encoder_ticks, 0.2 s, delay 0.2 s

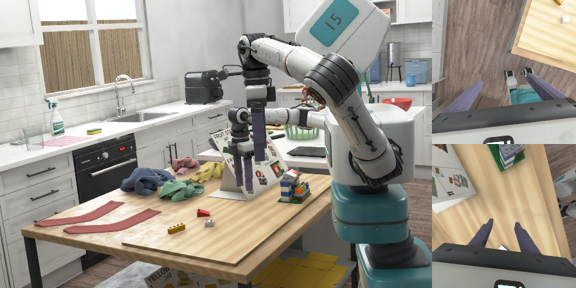R joints 85 69 -76 107 -89 100 6, 422 -354 121, -1 0 -100, -54 84 0, 62. L joints 154 40 -112 104 140 -101 60, 325 181 371, 0 0 -100, 0 -100 0, 128. Torso joints 372. Base. Camera 259 1450 657, 14 -97 -20, -99 -12 -8
3012,2828,1187,3271,1037,3188,2115,62,3797,2502,775,3233,3646,899,2727,128,372,0,0,2048

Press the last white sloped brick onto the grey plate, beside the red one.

2989,2641,1157,3116,978,3146,2323,65,3798,2501,775,3230,3648,897,2726,128,371,0,0,2048
